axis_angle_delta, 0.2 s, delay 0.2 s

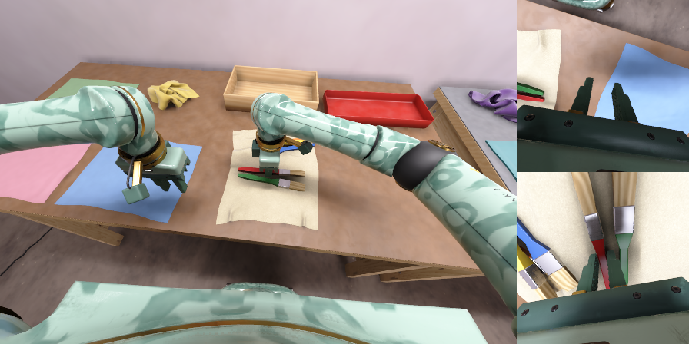R 473 -8 19, 0 -1 -100, -100 2 0, 15. L 363 214 95, 1 1 -100, 2 100 1, 31. Base. Camera 169 4 481, 54 3 -84, 6 -100 0

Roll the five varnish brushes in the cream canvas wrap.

right position: 0.0 0.0 -0.3; rotation: 0.69 0.43 0.59 0.1; gripper: 2.7
left position: 0.0 0.0 0.0
base: 0.0 0.0 0.0
